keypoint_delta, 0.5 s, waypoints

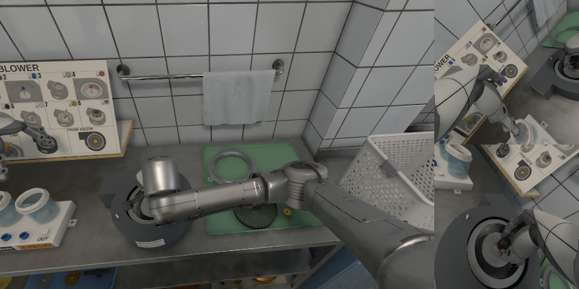R -201 561 352, 0 100 -1, -61 0 79, 26, tips 15 29 134, 26 71 136, 6 72 136, -11 46 60. L -478 384 353, 0 100 1, -26 1 -97, 104, tips 9 10 133, 25 -112 135, 6 -113 135, -11 -113 131. Base. Camera 662, 0 69 73, 100 0 0

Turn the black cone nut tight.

R499498501530500542475500458t499496500i499506500m500505500r500498508 L500500500 B500500500
